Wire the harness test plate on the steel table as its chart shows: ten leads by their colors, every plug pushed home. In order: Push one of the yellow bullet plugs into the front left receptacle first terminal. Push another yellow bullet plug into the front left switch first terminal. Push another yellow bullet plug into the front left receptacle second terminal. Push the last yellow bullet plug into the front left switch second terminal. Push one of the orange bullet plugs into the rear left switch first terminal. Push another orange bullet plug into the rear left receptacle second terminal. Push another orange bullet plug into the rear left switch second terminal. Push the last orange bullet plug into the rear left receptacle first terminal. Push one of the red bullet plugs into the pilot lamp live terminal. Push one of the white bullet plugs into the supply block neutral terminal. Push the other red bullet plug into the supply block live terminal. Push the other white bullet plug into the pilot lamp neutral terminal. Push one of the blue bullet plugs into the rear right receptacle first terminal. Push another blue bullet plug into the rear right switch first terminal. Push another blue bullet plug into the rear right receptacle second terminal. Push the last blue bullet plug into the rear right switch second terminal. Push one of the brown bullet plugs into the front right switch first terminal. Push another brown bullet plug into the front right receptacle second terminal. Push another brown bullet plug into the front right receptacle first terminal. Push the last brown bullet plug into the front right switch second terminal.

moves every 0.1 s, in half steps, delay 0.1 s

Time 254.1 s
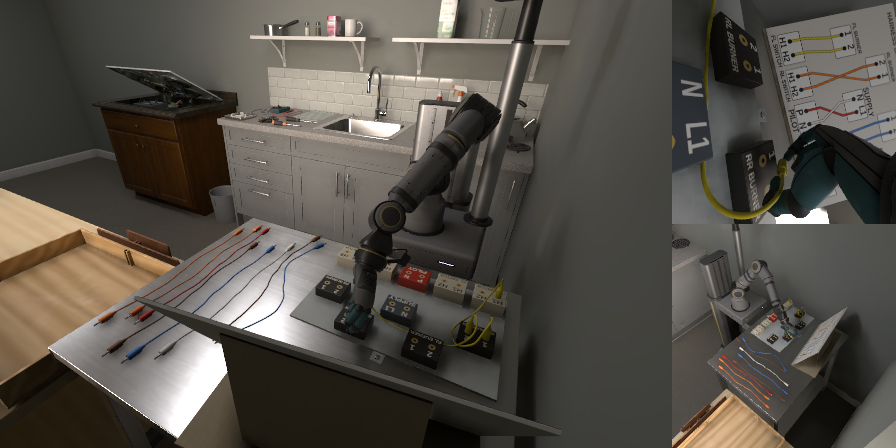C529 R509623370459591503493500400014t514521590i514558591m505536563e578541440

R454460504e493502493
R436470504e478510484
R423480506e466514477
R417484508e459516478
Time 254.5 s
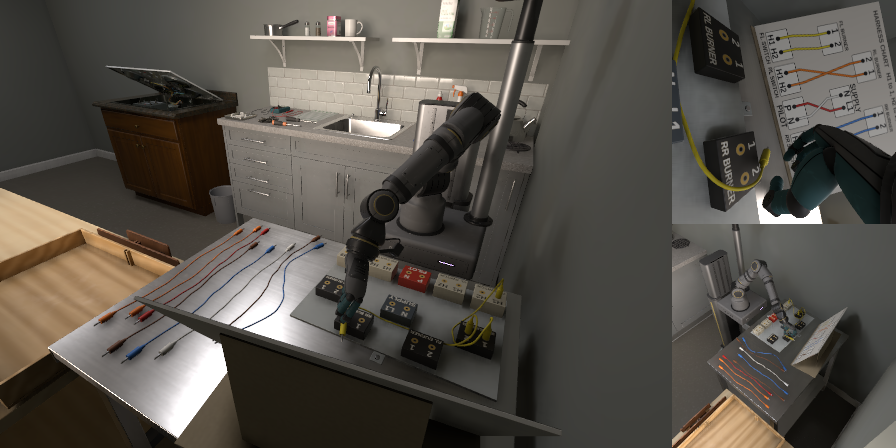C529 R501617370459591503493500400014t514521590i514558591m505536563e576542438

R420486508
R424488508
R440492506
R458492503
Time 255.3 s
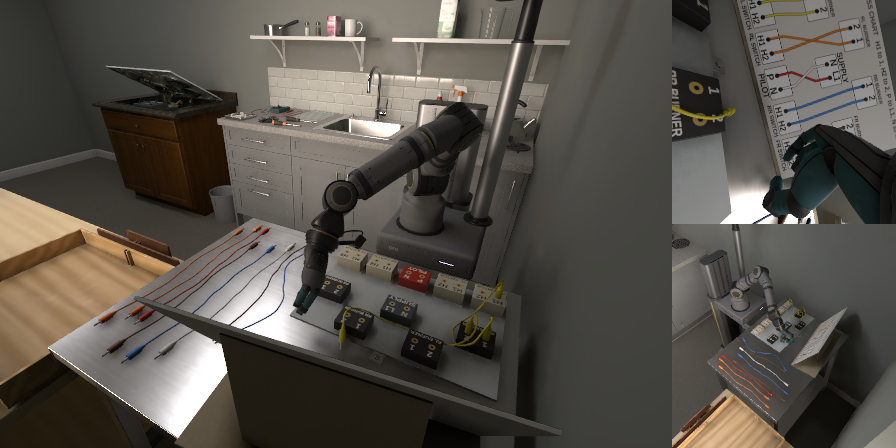C529 R486615372459591503493500400014t514521590i514558591m505536563e567545434

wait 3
B500496500
B500483500
B500466500
R491500504 B500454500
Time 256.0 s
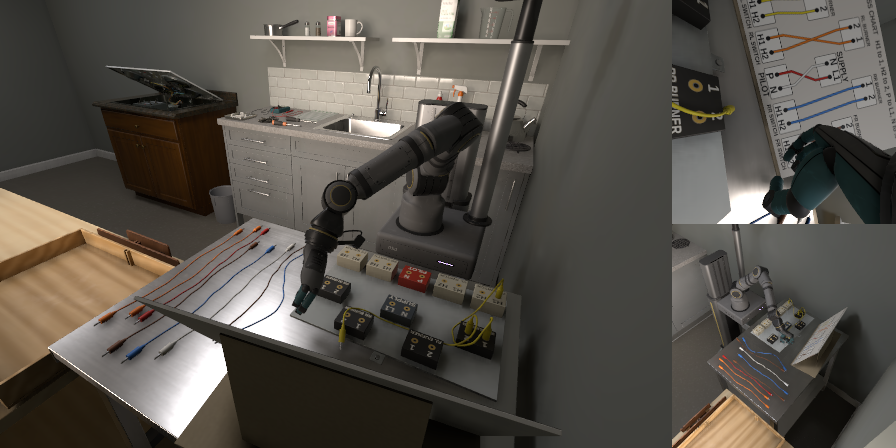C529 R483615373459591503493500400014t514521590i514558591m505536563e561545437

B500451499
B500458499
B500472500
hold
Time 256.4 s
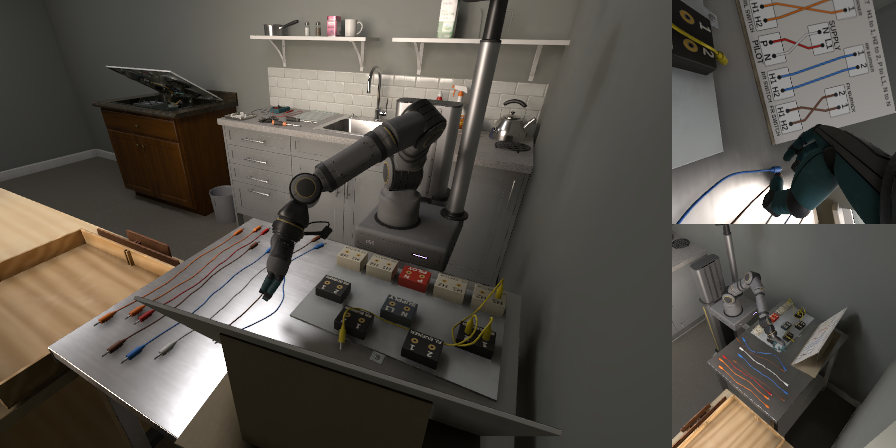C529 R464615383460591503493500400014t514521590i514558591m505536563e547545445

hold
hold
hold
hold
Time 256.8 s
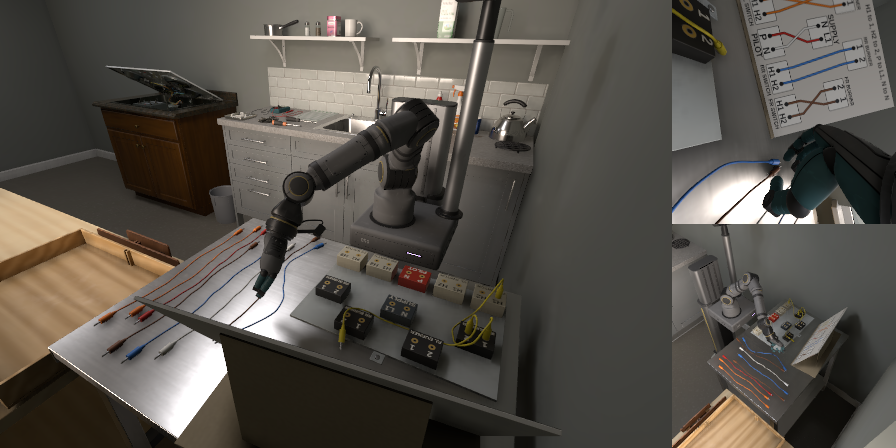C529 R465615382459591503493500400014t514521590i514558591m505536563e546545445

R500494500500498500500
R506486498502494499500
R517476493504484495500
R529470486506472491500
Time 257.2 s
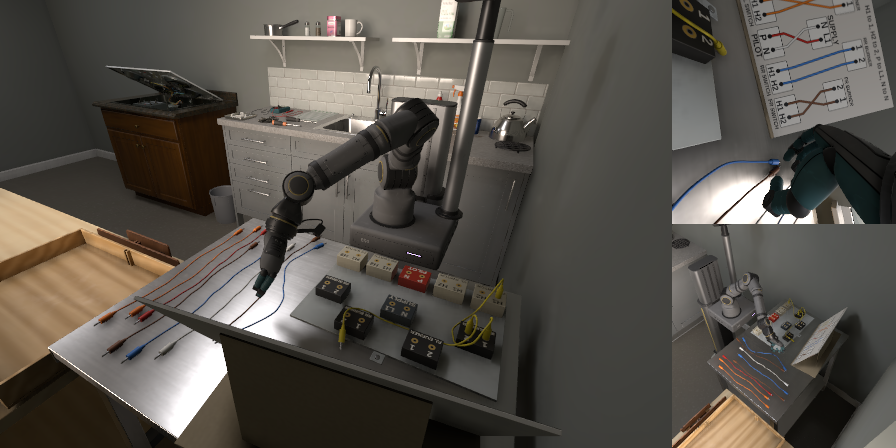C529 R466613382460592503496501400014t514521590i514558591m505536563e546544446

R546474479509454486500
R562482473513438481500
R577490467517422476500
R588496461517412473500e455530478
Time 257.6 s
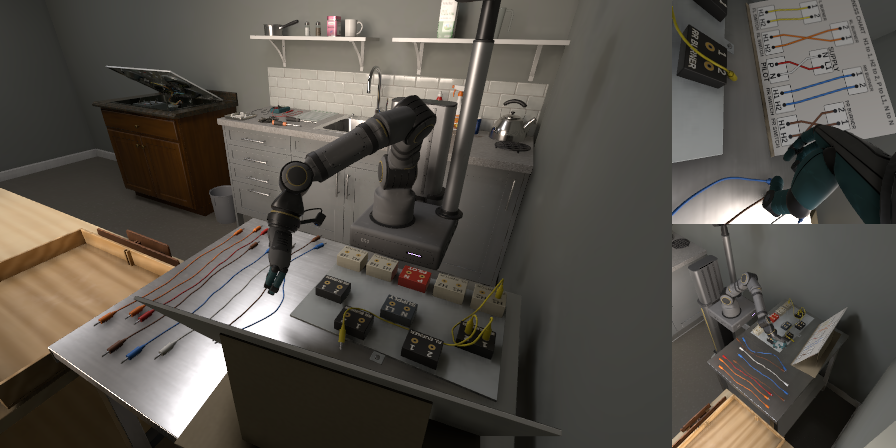C529 R475610378468595498525507404014t514521590i514558591m505536563e543544446

R596498458519406469500e449546467
R597500457519404469500e444562459
R597500457519404469500e434578456
R593504458518408470500
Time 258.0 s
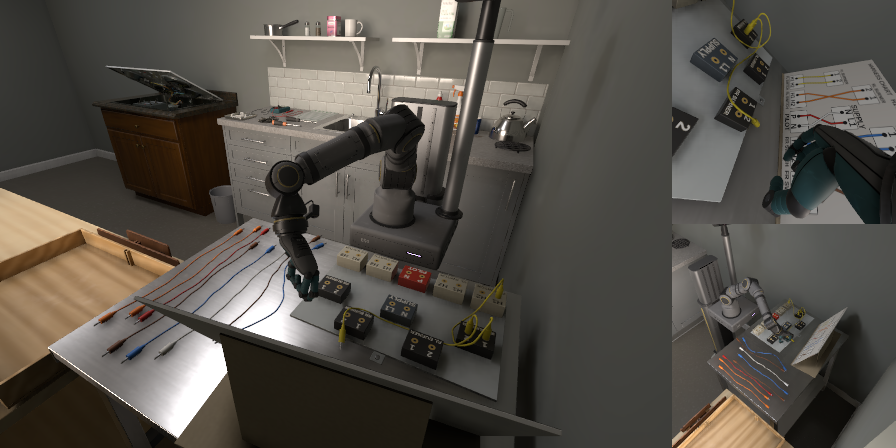C529 R491610371485599496571508430014t514521590i514558591m505536563e535552441

R582514463517418473500
R568526471514432478500
R550542481510450483500
R533552488506466488500
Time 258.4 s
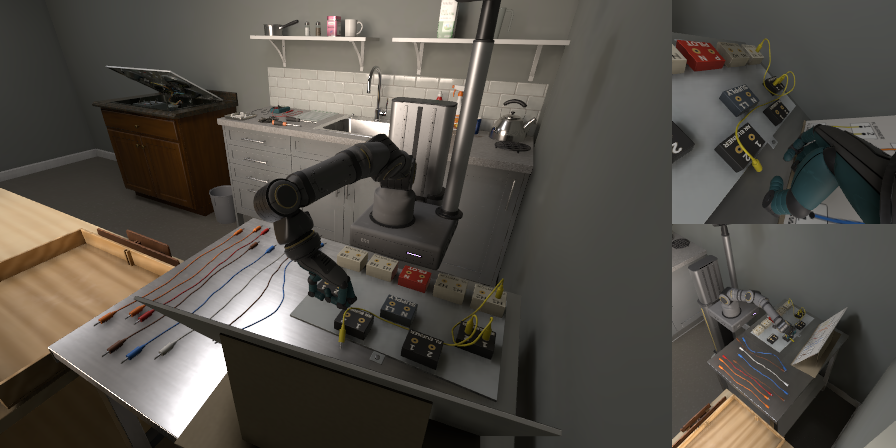C529 R504613365498600502594503465014t514521590i514558591m505536563e523570435

R519550496504480492500
R509538499
R503522500
hold
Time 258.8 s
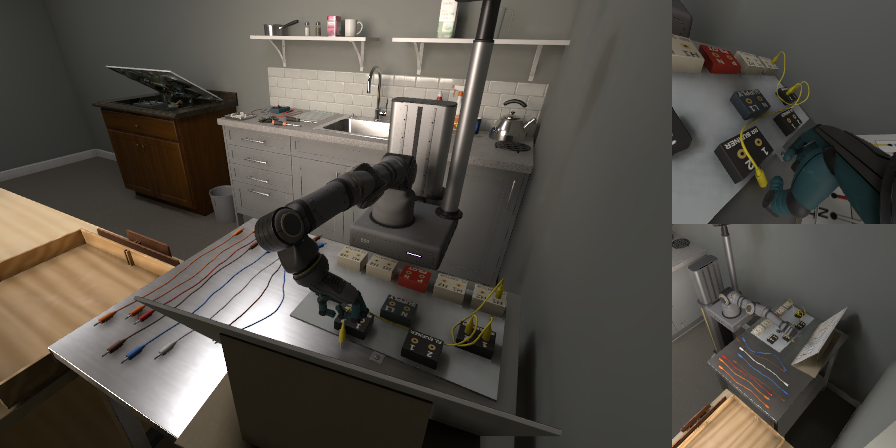C529 R506620365501600504596500473014t514521590i514558591m505536563e518581435

hold
hold
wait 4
R500500500500502500500
R500504500498504501500
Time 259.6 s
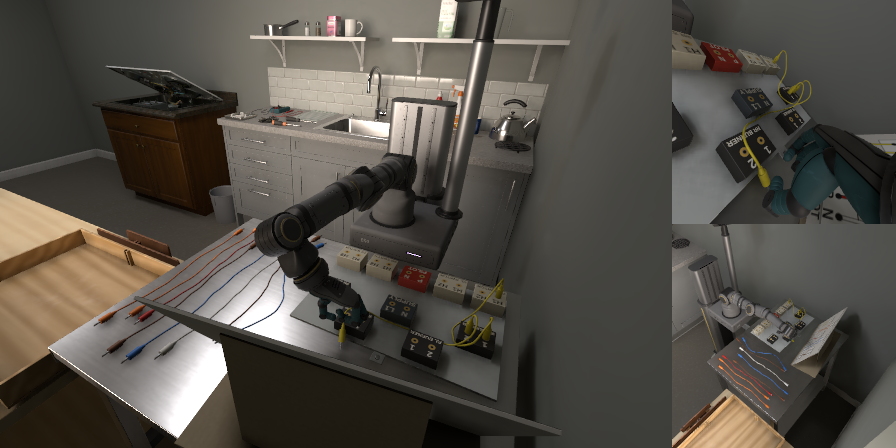C529 R506621365501600504596500473014t514521590i514558591m505536563e518581435

R502510499496510501500
R501520502494514502500
R501530502494518502500
R501540502494520502500
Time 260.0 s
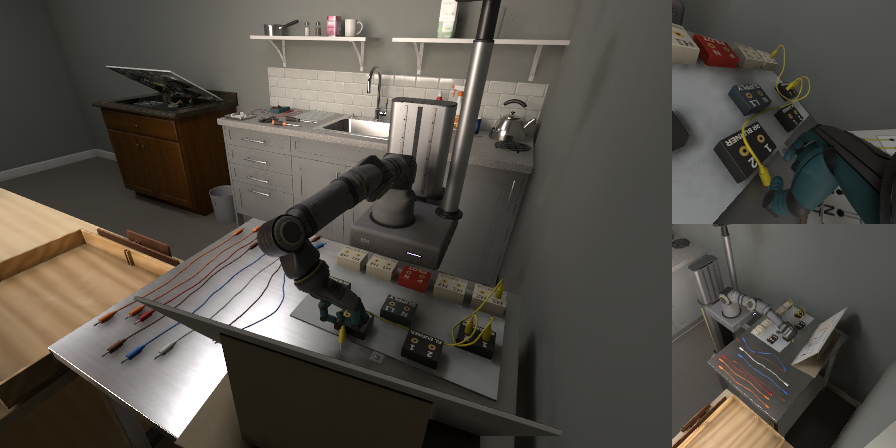C529 R506624364501600501594500465014t514521590i514558591m505536563e525572434

R501540502495516504500
R501536502t500502500i500497500
R500526503t501505500i501495500
R498518501
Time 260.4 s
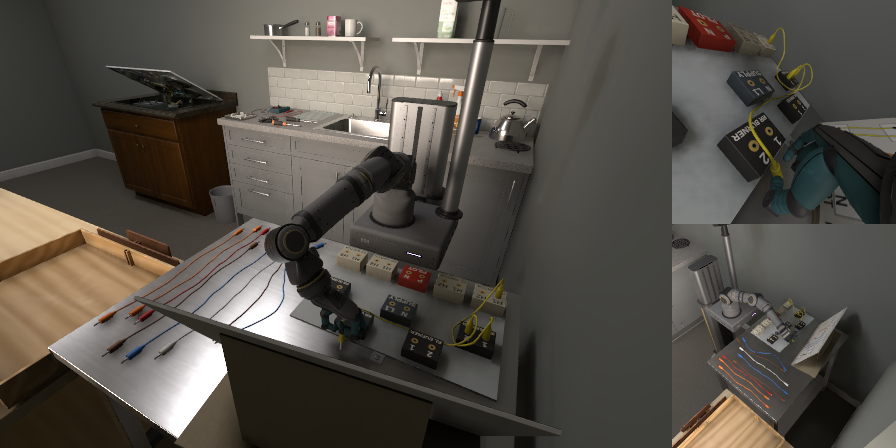C529 R507630365499600499592500460010t514523590i515555592m505536563e529569433

R498510501i500495500
Rt500502500i500495500
Ri501495500
Rt500502500i501495500
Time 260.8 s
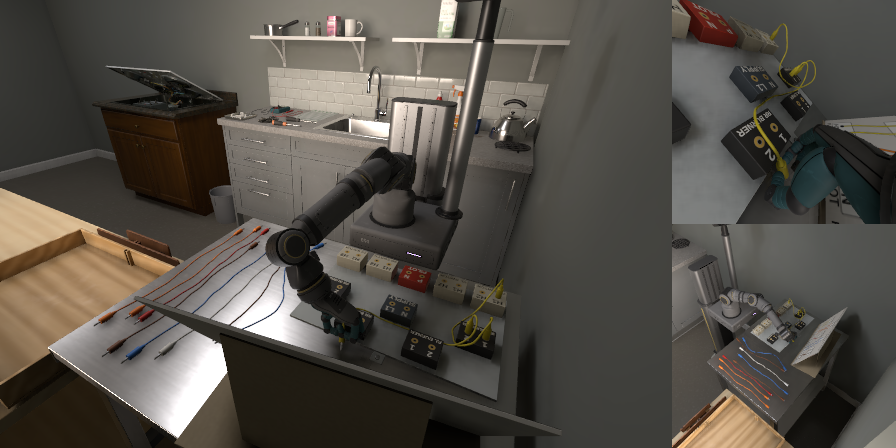C529 R506631365499600499592500460005t515526590i515550592m505536563e529569433

Rt500503500i501495500
Rt500500499i500498499m500500499
Rt500504498i500496497m500500498
Rt501508496i501493495m500500497
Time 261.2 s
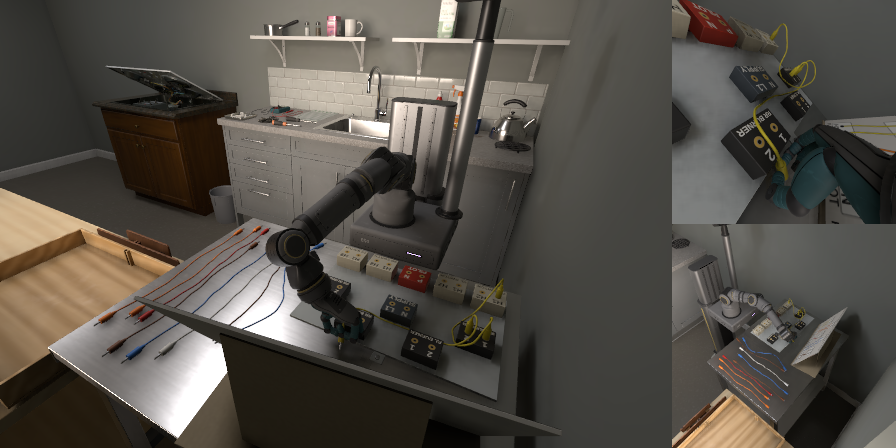C529 R506631365499600499592500460003t515527590i515548592m505536561e529569433

Rm500500497
Rt501509496i502491495m500500497
Rt501508497m500500497
hold
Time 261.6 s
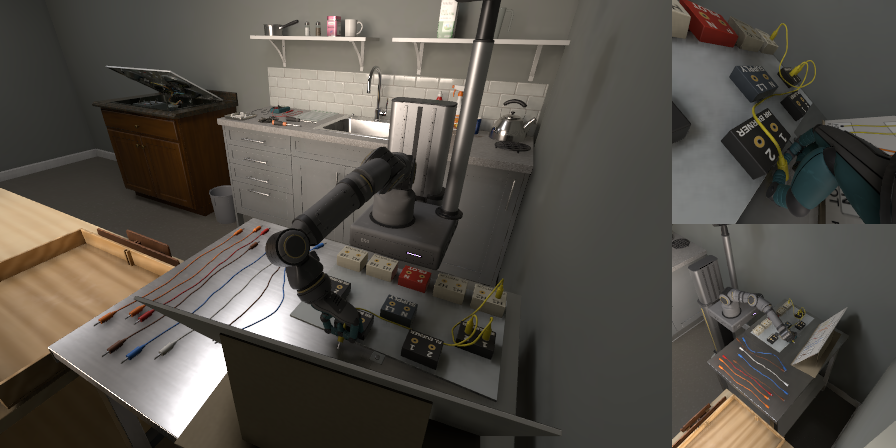C529 R506631365499600499592500460001t515528589i516547592m505537558e529569433

R500490500m500500497
R500474500
R498440501
R498398501m500500498e500476510
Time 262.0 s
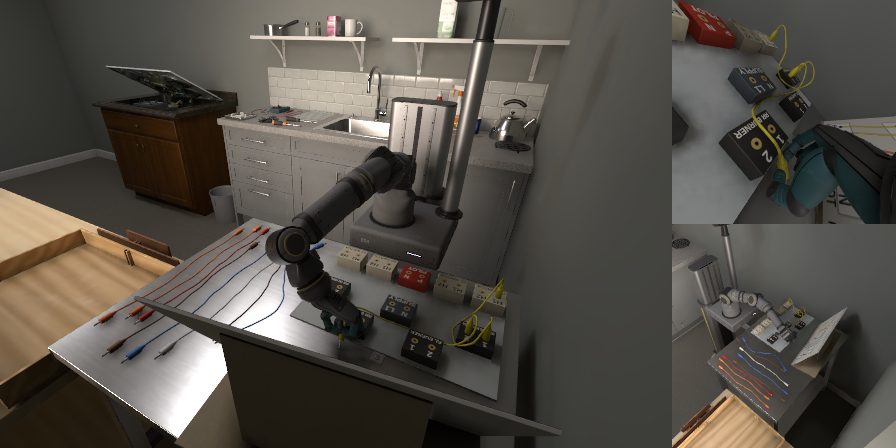C529 R506626364499600499592500460001t515528589i517547592m505537555e529568434

R505360504502500496500
R517332507505504494500
R539338516512508489500m500501499
R565362525522514482500
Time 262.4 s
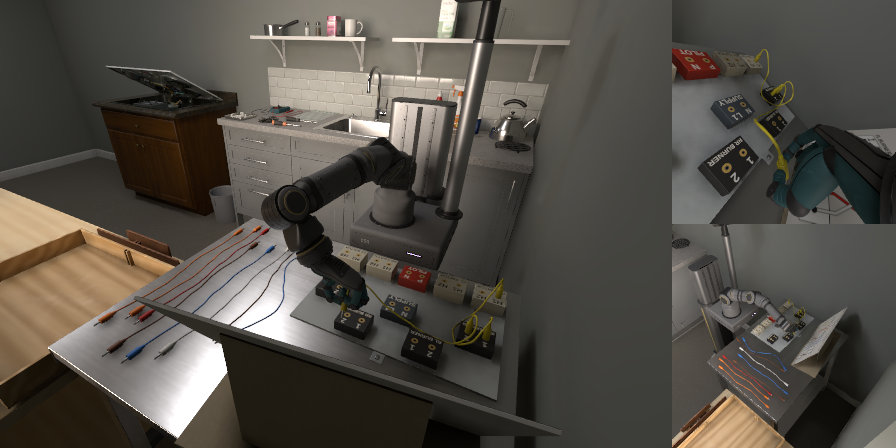C529 R509604365502600501591499459001t515528589i517547592m505537554e528563436

R599404535530520473500
R630446544540526464500
R655476554548530458500e593424529
R671494559553532454500e596428537
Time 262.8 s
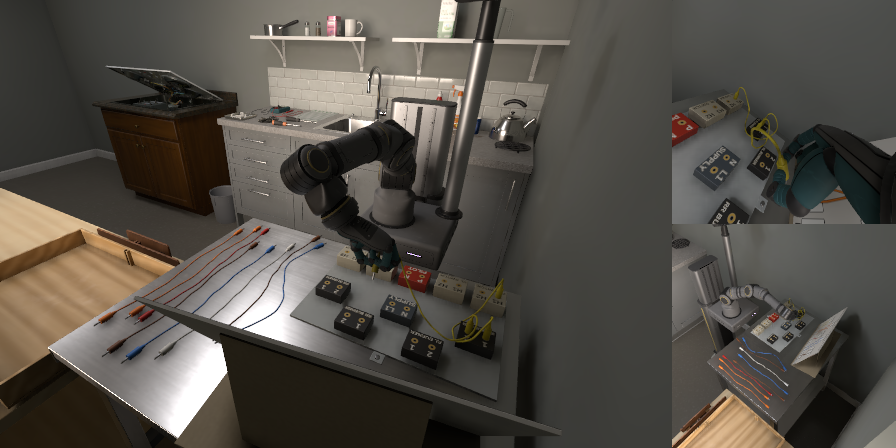C529 R531591373523595522583493444002t515528589i517547592m505538553e537552440

R679500563557534452500
R683502566558536451500
R678504566557536452500
R672506564555534453500
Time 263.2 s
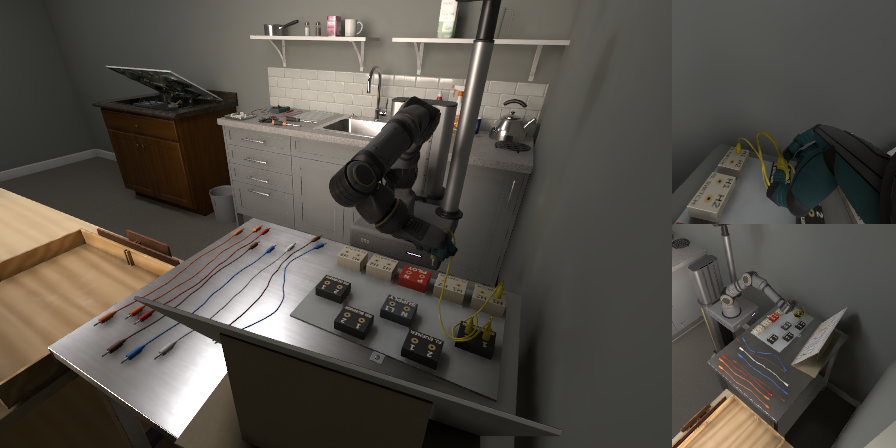C529 R557591383549578539570492429002t515528589i517547592m505538553e550541449

R651510556548530458500
R627520546541526465500
R595540535530520473500e526490518
R562568524520512483500e524508492
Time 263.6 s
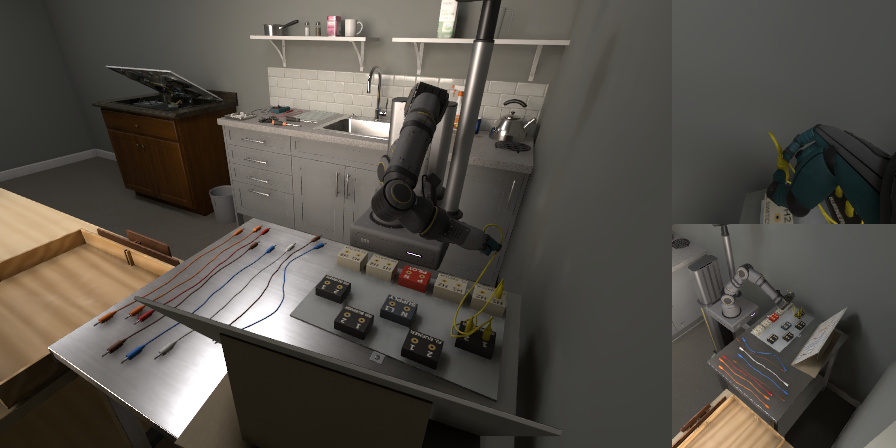C529 R582594392570553547556499417002t515528589i517547592m505538553e555536456

R535592514510508490500
R515608507
R504600502
R498580501
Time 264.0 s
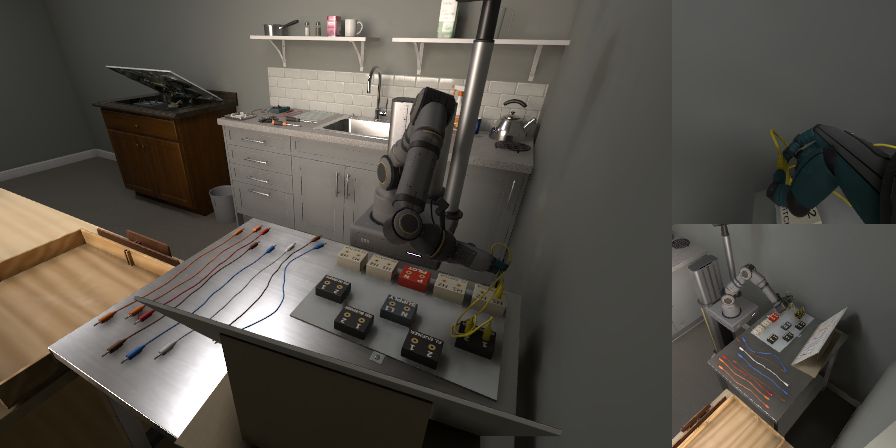C529 R585610393573550547554500416002t515528589i517547592m505538553e558541450

R497550500500500500500
R498526501
hold
hold
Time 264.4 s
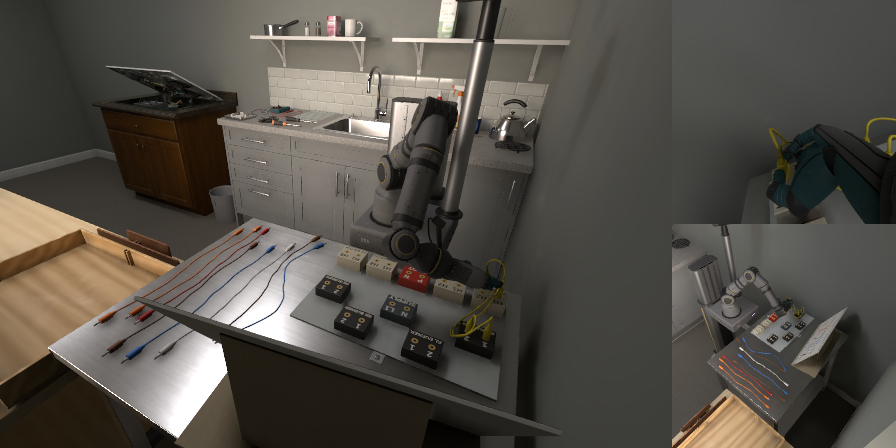C529 R585615393573550547554500416002t515528589i517547592m505538553e558544447

hold
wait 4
R499502498496500508500
R498506497491500514500
R498510497487500519500
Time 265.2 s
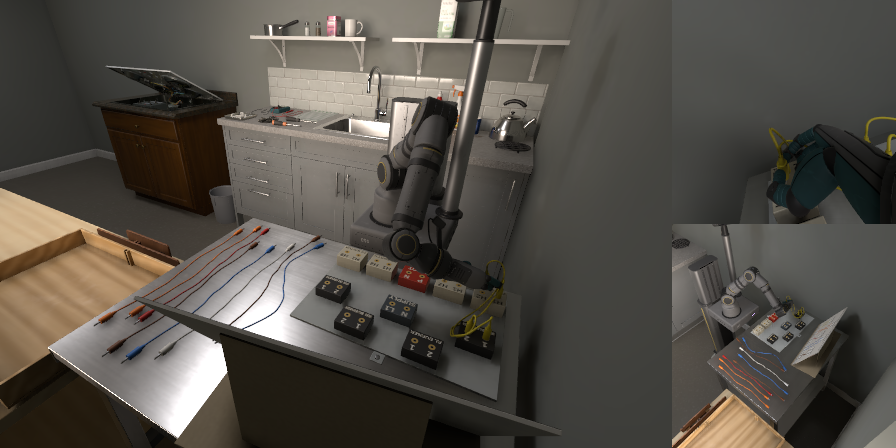C529 R585616393571553546554500416002t515528589i517547592m505538553e558543448

R499512498487500519500
R497512500
R498512501496500508500
R498510501
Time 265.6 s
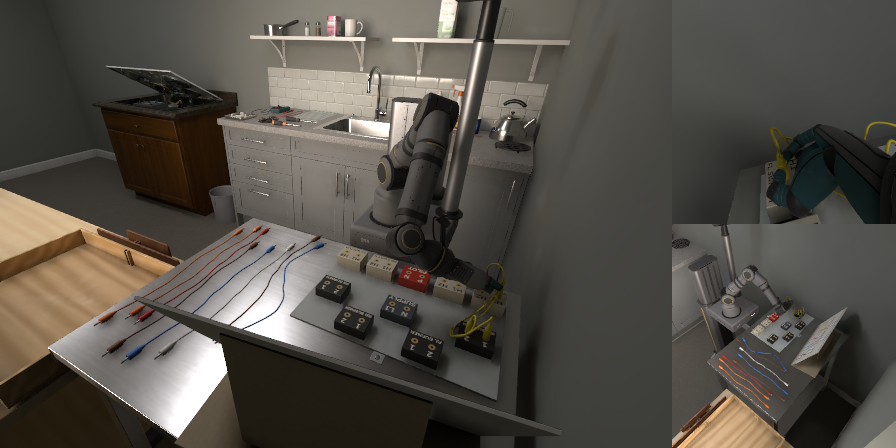C529 R585618393567561543554500416002t515528589i517547592m505538553e559542449

R498510501
hold
hold
hold
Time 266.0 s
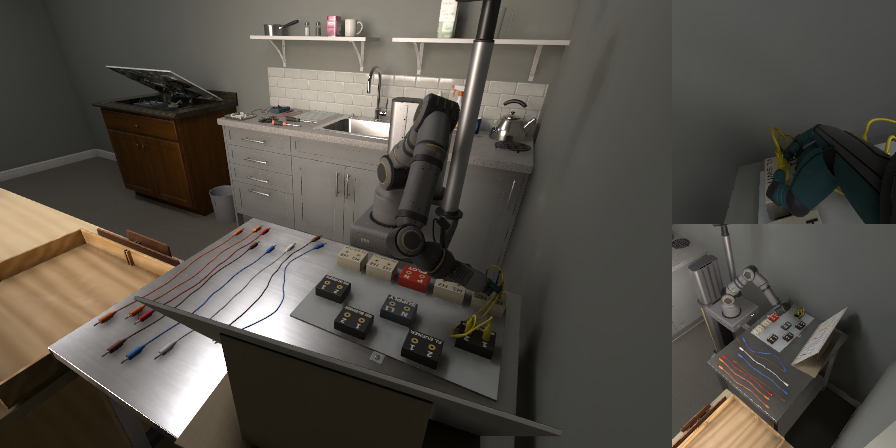C529 R585619393566561543554500416002t515528589i517547592m505538553e559542449

Ri500492496m500500499
Rt500504499i500494497
Rt500503499i500495498
hold
